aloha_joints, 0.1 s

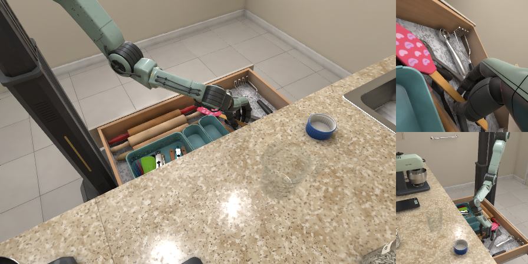R joints 52 25 58 39 -66 -98, 550 -409 52, 17 -24 -96, 87 49 3, 16, tips 20 39 149, 27 75 150, 5 75 150, -16 70 145. Torso joints 738. Camera 87 -958 835, 28 58 -77, 87 -49 -5
[0.910, 0.445, 1.020, 0.686, -1.159, -1.703, 0.14, 0.020, 0.039, 0.149, 0.027, 0.075, 0.150, 0.005, 0.075, 0.150, -0.016, 0.070, 0.145, 0.738]

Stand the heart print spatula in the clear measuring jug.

[0.906, 0.419, 1.093, 0.672, -1.183, -1.675, 0.01, 0.021, 0.054, 0.144, 0.027, 0.065, 0.147, 0.005, 0.069, 0.148, -0.016, 0.070, 0.145, 0.738]
